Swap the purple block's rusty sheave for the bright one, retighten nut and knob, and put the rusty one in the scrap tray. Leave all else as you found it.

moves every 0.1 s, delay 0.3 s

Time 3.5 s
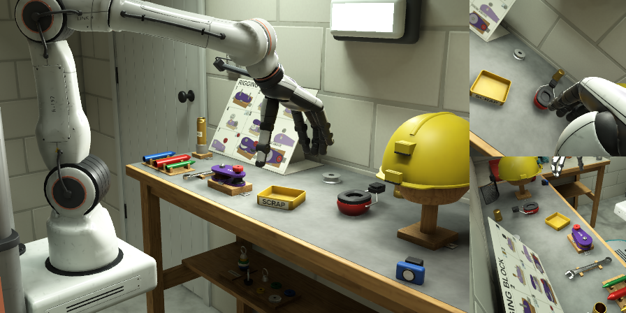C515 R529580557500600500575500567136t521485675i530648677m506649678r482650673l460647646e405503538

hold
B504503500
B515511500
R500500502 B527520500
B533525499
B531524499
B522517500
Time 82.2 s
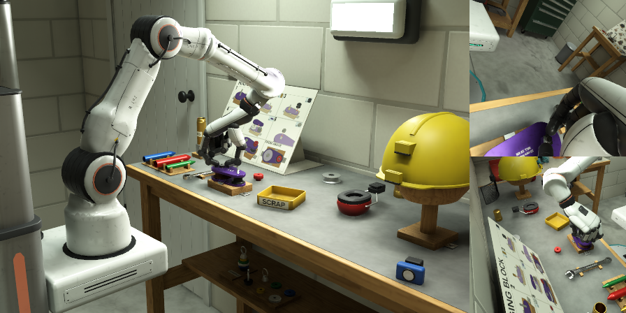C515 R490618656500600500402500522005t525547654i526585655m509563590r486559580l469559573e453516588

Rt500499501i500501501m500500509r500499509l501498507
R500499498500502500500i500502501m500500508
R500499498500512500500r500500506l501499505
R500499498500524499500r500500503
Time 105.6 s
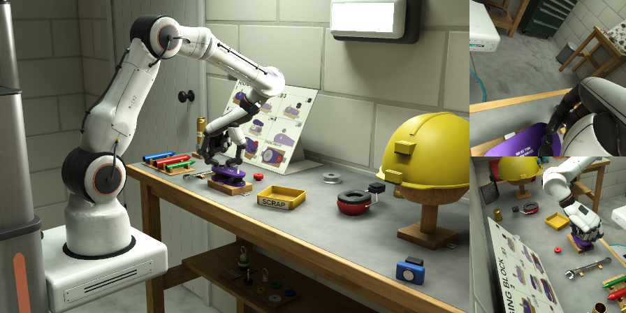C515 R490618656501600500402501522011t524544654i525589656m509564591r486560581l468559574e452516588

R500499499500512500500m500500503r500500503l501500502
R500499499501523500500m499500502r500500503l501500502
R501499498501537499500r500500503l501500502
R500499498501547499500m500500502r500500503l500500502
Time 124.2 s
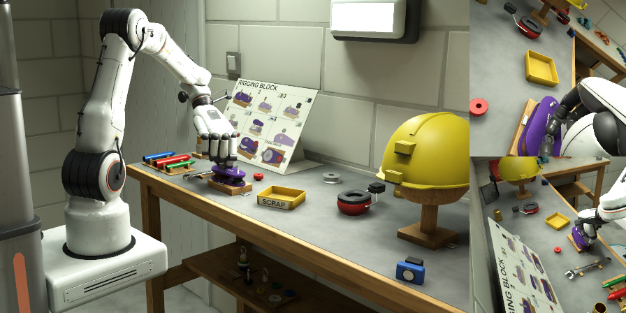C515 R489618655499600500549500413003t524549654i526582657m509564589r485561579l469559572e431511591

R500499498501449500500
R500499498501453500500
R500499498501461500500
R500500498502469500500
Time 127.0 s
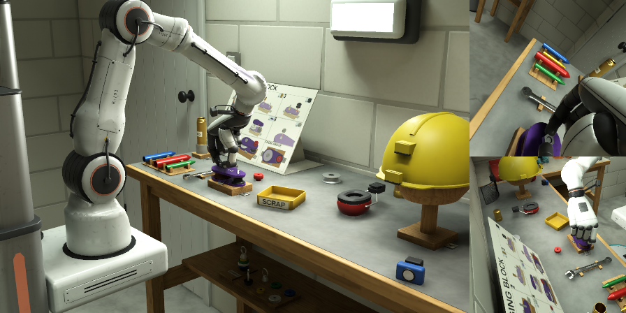C515 R491618656503600501440501580003t525549655i526582657m509564589r485561579l469559572e440507574

R499500499498482501500
hold
R500500499499499501500
hold
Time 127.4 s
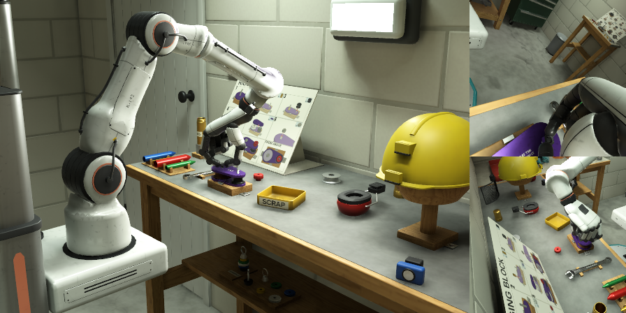C515 R490618656501600501404501528003t524548655i526582657m509564589r485561579l469559572e451515586

hold
R500495499
R499491499
R499488499
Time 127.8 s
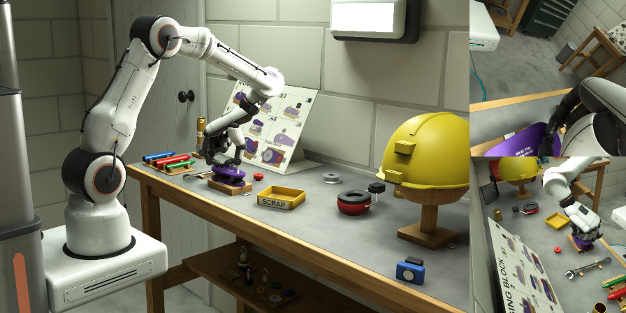C515 R490618656501600500402501521003t525548655i526582657m509564589r485561579l469559572e452516588

R499489498
R500493498
hold
hold
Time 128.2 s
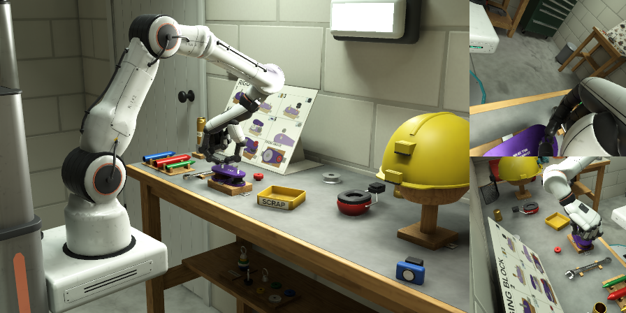C515 R490615656501600500402501522003t525548655i526582657m509564589r485561579l469559572e452516588

R507496498500503500500
R517492496500506500500
R533493494500511500500
R545498492500515500500
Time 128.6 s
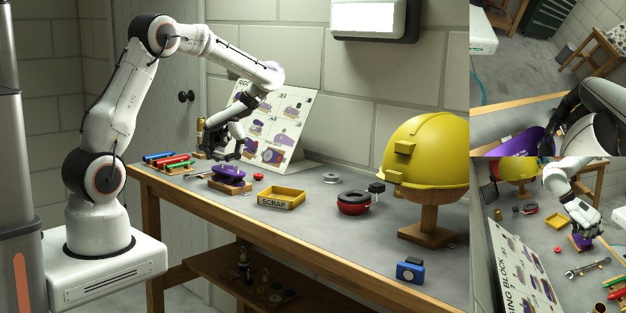C515 R490613656501600500402501522003t525548655i526582657m509564589r485561579l469559572e451515587

R551500490500518500500
R550502490501517499500
R543511492501515499500
R534524493500512499500
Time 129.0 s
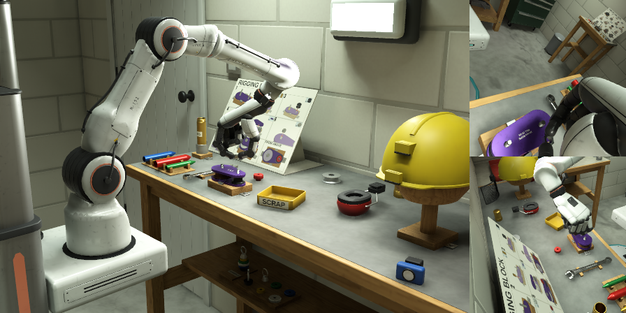C515 R503611654500600500407500537003t525548655i526582657m509564589r485561579l469559572e457518586

R519534496500507499500
R506537498501502498500
R499529500
R498518500
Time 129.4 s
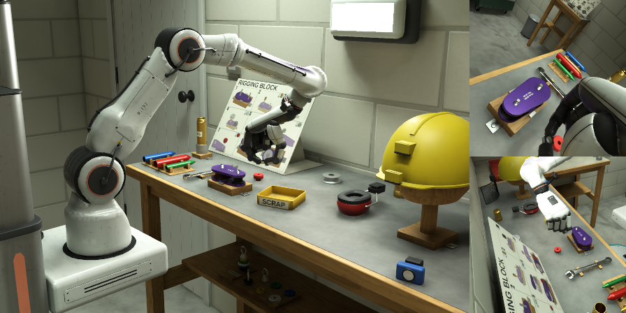C515 R521615651499600500417499555003t525548655i526582657m509564589r485561579l469559572e468524586

R499513499
R499511499
R499507500
R499504500
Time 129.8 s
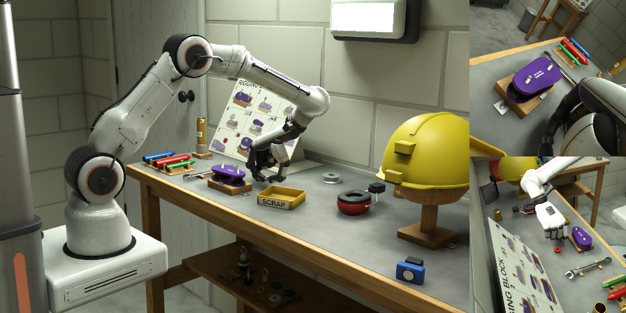C515 R524628650500600500419500558003t525548655i526582657m509564589r485561579l469559572e471527587

R499502499
hold
hold
Rt500503499i500497499
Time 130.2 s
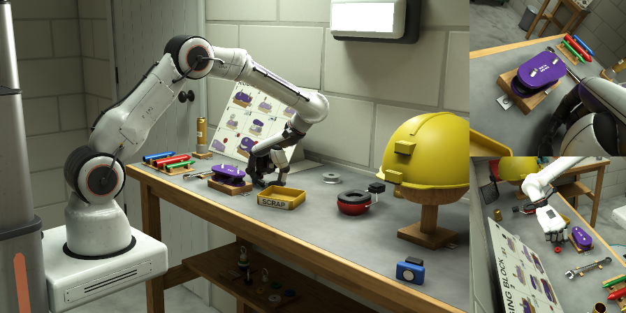C515 R524633651500600500419500558003t525548655i526582656m509564589r485561579l469559572e471528587

Rt500501500i500499500
Rt500499500i500501500
Rt500499500i500502500
Rt500498500i499503500
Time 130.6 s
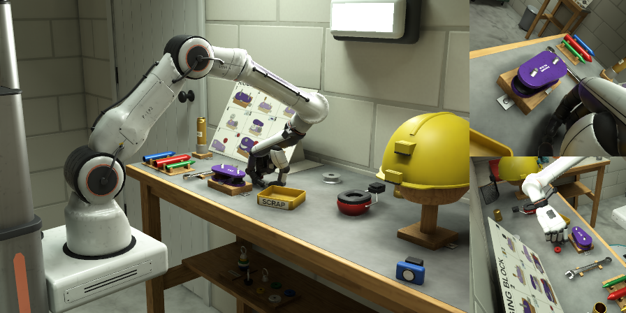C515 R524633650500600500419500558004t524548655i526581656m509564589r485561579l469559572e471528587

Rt500497500i499503500
Rt500492500i499509500m500498506r500498505l501498505
Ri498510500m500499508l500498504
Rt500494500i499509501m500500508r500497509l501498508
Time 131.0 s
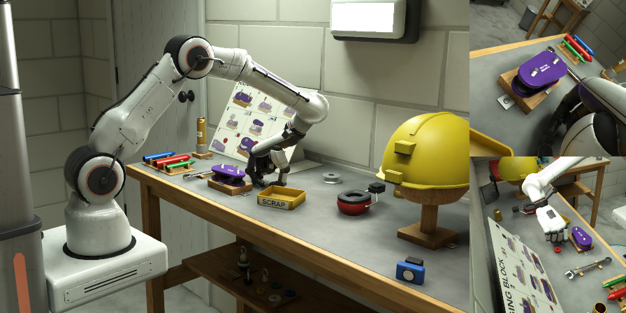C515 R524633650500600500419500558007t524546655i525584656m509564589r485561579l469559572e471528587

Ri499506501m500500509r500499506l501499504
R500497499m500499507r500500505
R499493500t500502500i499502501m500499505r500500503l500500502
R499484500t500504500i500499501r500500503
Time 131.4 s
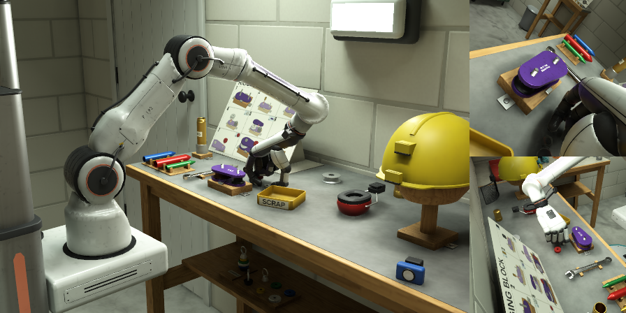C515 R524633650501600500419500558017t524539654i524593655m509563597r486558585l469557577e471528587

R499472499i500496500m500500502r500500503l500500502
R500462499t500502500r500499502l501500502
R500454500i500497500r500499502l501500502
R499456500l501500502
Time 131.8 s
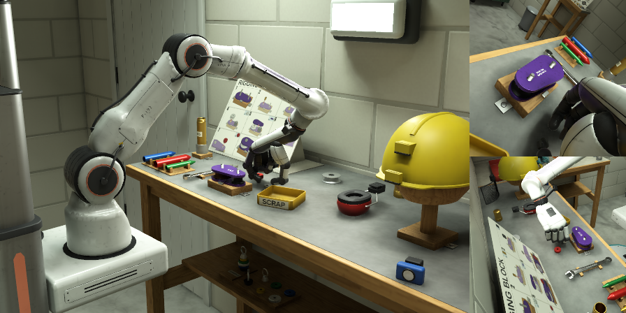C515 R524629650501600500419500558017t524540654i524595657m509562604r486558592l469556582e470527587

R499464499i500499500
R499478499
R500491499
hold
